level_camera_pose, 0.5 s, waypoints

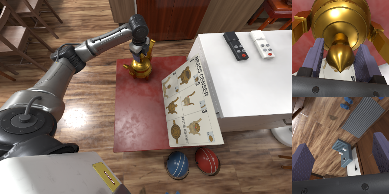R 431 275 -267, 0 100 0, 72 0 -69, 94. L -31 545 470, 0 100 0, 65 0 76, 49. Base. Head 44 68. Camera 743, 0 93 38, 100 0 0
R608569183500600500572500431094 L492636368500600500565500576049 B500500500 E500500

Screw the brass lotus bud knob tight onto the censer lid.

L492636368500600500513500599009
